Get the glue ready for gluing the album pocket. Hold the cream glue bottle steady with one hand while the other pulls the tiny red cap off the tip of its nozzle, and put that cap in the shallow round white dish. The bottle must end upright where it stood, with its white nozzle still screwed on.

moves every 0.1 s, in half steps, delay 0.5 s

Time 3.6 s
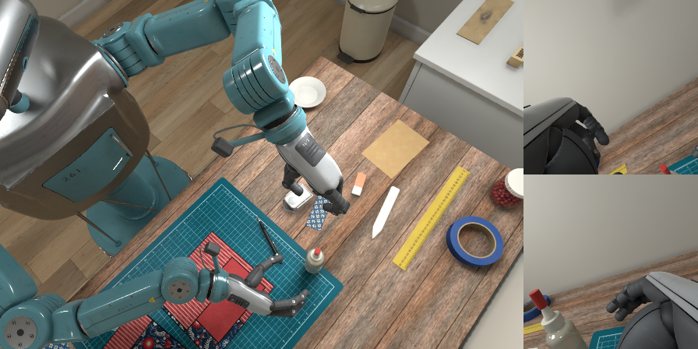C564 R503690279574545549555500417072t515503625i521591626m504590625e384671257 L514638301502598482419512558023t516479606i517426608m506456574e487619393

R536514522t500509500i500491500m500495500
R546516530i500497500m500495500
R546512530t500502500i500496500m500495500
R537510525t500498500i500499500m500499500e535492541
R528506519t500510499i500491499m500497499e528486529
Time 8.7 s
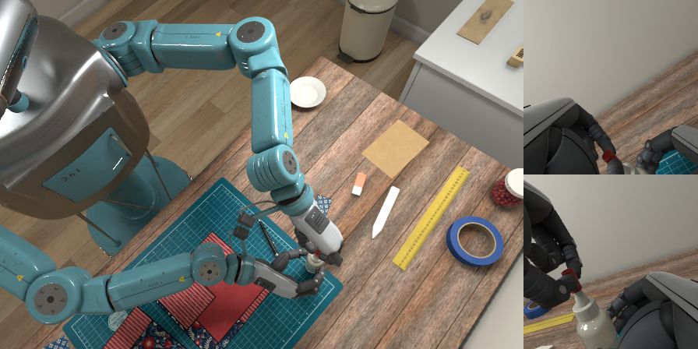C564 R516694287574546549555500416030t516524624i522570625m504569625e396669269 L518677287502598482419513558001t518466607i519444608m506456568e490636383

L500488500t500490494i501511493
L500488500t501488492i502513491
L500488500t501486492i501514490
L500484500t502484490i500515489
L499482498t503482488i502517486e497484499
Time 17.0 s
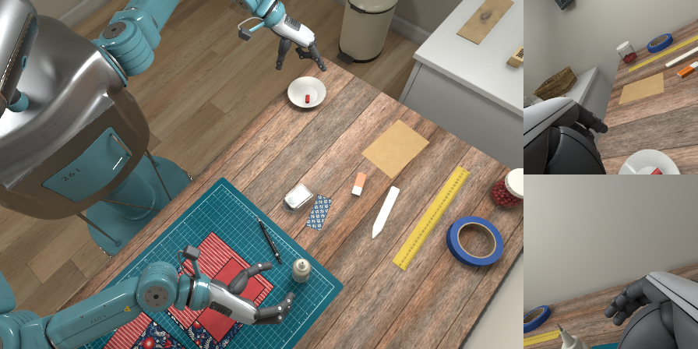C564 R497679274574546549555500416056t515511625i521582626m504582625e379662249 L516681409508598484403512522070t515511623i515395624m506456574e436653471

R525532518e524514525 L498526479537494499500t500488500i500512500
R527524517e525512526 L498528481537494499500t500490500i500512500
R524516516e522508525 L497530484537494499500t500492500i500512500
R522510515e520504522 L498530486537494499500t500495500i500508500
R518506512e517500519 L500532489537494499500t501493498i501509498m500500499
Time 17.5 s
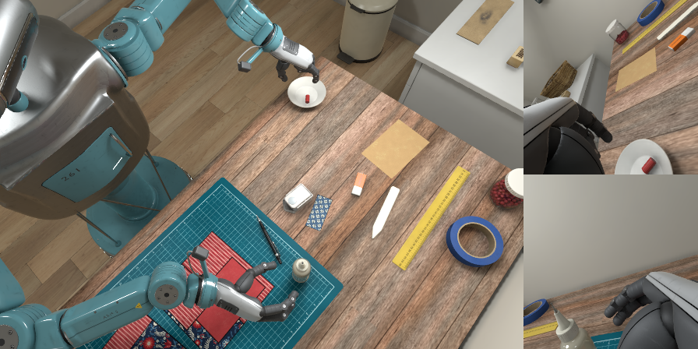C564 R499687276574546549555500416056t515511625i521582626m504582625e381668253 L514686403509598515402506519039t515490624i515414625m506456574e451647465

R515504509e514500513 L499532492534494498500t500499500i500502500m500500501
R509502505e508500508 L498520496522496499500t500498500i500503500m500500501
R503500501e503500503 Lt501487496i502514496m500500498
Lt499500500i500501500m499500500
Lt500494499i500505499m500500499
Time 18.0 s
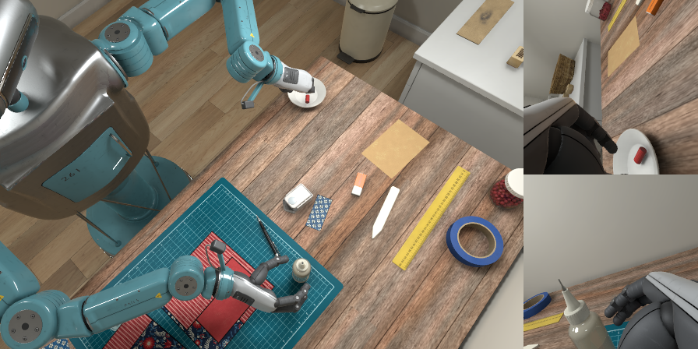C564 R506693280574546549555500417056t515511625i521582626m504582625e386670259 L514693400508588548401502514015t515475625i515432625m506456574e470646452

Rt500504500i500497500m500497500 L502500499t499506502i498493502m500500501
Rt500507500i500495500m500495500 L508500503t500496499i500503499m500500499
R499498503i500495500m500495500 L516500506t500504501i499495501m500500501
Rt500505500i500495500m500495500 L524502509
Rt500504500i500495500m500495500 L526504509
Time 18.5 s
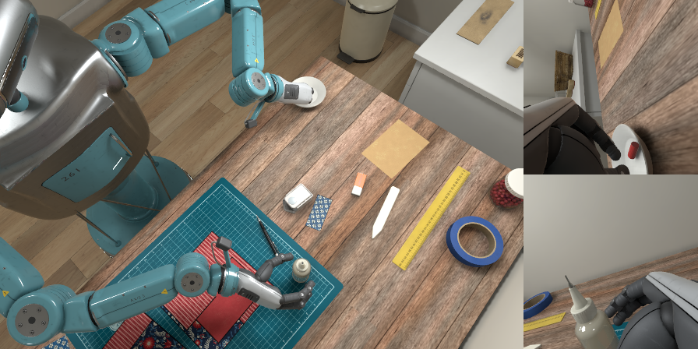C564 R508694282574546549555500416056t515511625i521582626m504582625e388670261 L513697400507579561401500511000t516465622i517443623m506457573e476647444

Rt500504500i500494500m500495500 L523510508
Rt500504500i500495500m500495500 L516518506500502500500
Rt500504500i500494500m500495500 L509520505
Rt499500500i500499500m500495500 L505520502
Rm500497500 L502520499
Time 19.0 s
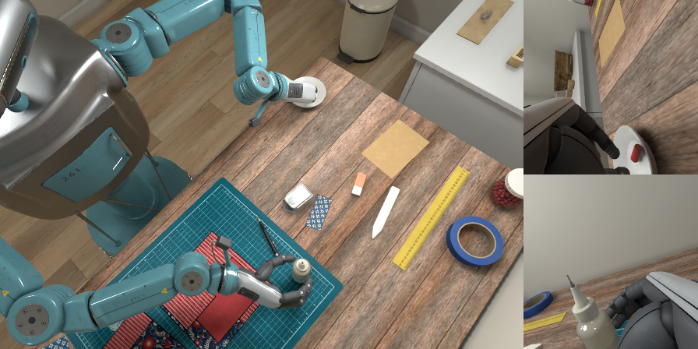C564 R508693282574546549555500417044t515517625i521577626m504577625e388670261 L517697401507579561401500511007t515469624i515438625m506456574e476647445

Rt500511498i500493498m500497499 L499516498
Rt502522495i500486497m500495498 L500512500
Rt503529492i500482495m500492497 L500508500
R505494502m500492497 L500506500
R511488506i499481495m500491497 L500502500
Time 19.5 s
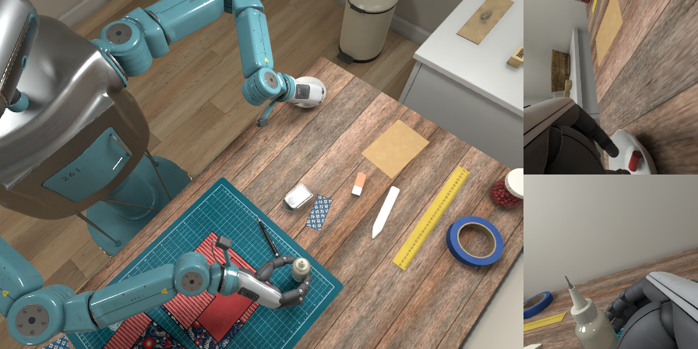C564 R508694282574546549555500416035t515520625i521571626m504570626e388670261 L520701402507579561401500512009t515470624i515436625m506456574e476648445

R522488515
R529494518i498481494
R529500518
R523506514
R515510509
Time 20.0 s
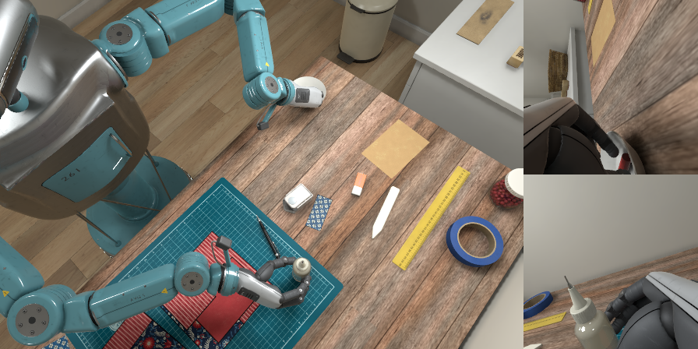C564 R508693282574546549555500416030t515523624i522569626m504568625e389670261 L520705402507579561401500512009t515470624i515436625m506456574e476649445

R509510505
R503506503
hold
hold
hold
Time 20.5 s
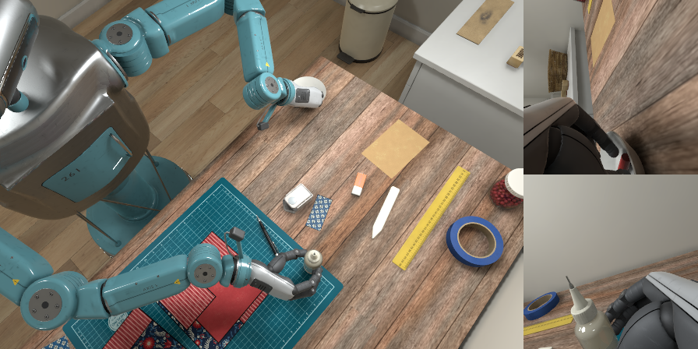C564 R515692286574546549555500417030t515523625i520568626m504567625e395668268 L520705402507579561401500512009t515470624i515436625m506456574e476649445

L500504500
L500508500
L500508500
L500508500
L500506500
L500506500
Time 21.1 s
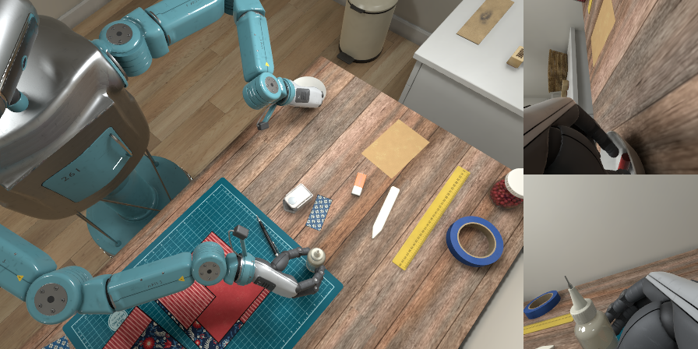C564 R516694287574546549555500417030t515523625i520568626m504567625e396669270 L520705402507579561401500512009t515470624i515436625m506456574e476648445

R500500500 L500500500
hold
Li500499501
hold
hold
